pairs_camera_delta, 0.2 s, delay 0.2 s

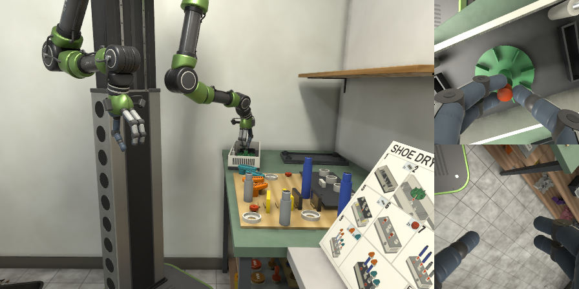R -251 -5 876, 28 96 -4, 73 -23 -65, 60, tips 0 -39 145, 12 38 146, -12 38 146. L 145 5 1520, -1 98 21, 57 -17 81, 9, tips 0 14 145, 12 -8 147, -12 -14 146. Base. Camera 396, 1 -98 -21

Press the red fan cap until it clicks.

R: position x=+0 y=+0 z=+0 grip=+1 thumb thumb_x=+0 thumb_y=+0 thumb_z=+0 index index_x=+0 index_y=+0 index_z=+0 middle middle_x=+0 middle_y=+0 middle_z=+0 | L: position x=+0 y=-4 z=-1 rotation rx=+0.0 ry=+0.0 rz=+0.1 grip=-3 thumb thumb_x=+0 thumb_y=-2 thumb_z=-1 index index_x=+0 index_y=+2 index_z=-1 middle middle_x=+0 middle_y=+1 middle_z=-1 | base forward=+0 left=+0 turn_left=+0.0
